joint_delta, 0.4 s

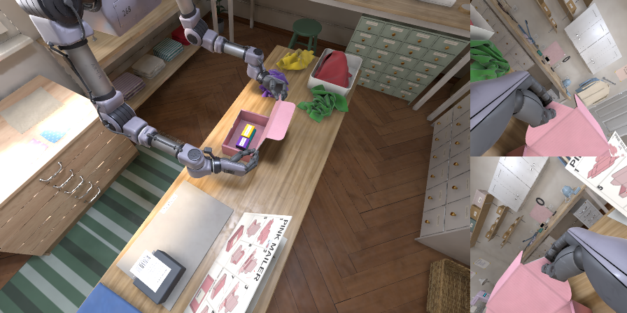R joints 1 10 83 100 -32 0, 546 -152 973, 37 93 -4, 93 -37 -8, 0, tips 16 42 124, 21 55 125, 5 53 125, -11 51 122, -29 50 109. L joints 1 10 84 100 -32 -1, 544 155 973, 38 -92 -4, -92 -38 8, 0, tips 15 -40 124, 21 -53 125, 5 -51 125, -11 -49 122, -29 -49 109. Torso joints 613. Base. Camera 665 -554 1669, -22 44 -87, 91 41 -2

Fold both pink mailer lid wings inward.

R415393605325685575500t502519492i499487495m500494497r500497498l498499500 L417391604323685575500t502482493i499511495m500506497r500503499l500500500 B500500500
